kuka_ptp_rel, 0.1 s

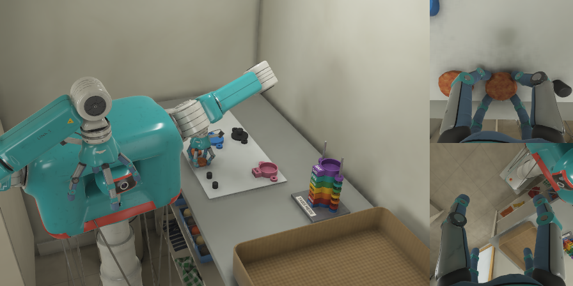R joints 113 40 -52 90 120 -116 -2, 345 -78 1313, 0 0 -100, 0 100 0, 126, tips 0 -73 123, 72 0 123, 0 72 123, -72 0 123. L joints 120 119 98 128 -73 -52 -12, -201 425 882, 0 1 -100, 79 62 0, 49, tips 0 31 122, 31 0 123, 0 -32 123, -31 0 123. Torso joints 491. Base. Camera 1149 -239 1925, -74 40 -54, 47 88 0

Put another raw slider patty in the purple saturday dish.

R: PTP_REL {A1 -0.04, A2 0.02, A3 -0.01, A4 -0.03, A5 -0.03, A6 -0.01, A7 -0.07}
L: PTP_REL {A1 -1.18, A2 -1.74, A3 -1.03, A4 1.39, A5 -1.95, A6 -1.54, A7 1.02}
L: GRIP(34.7)
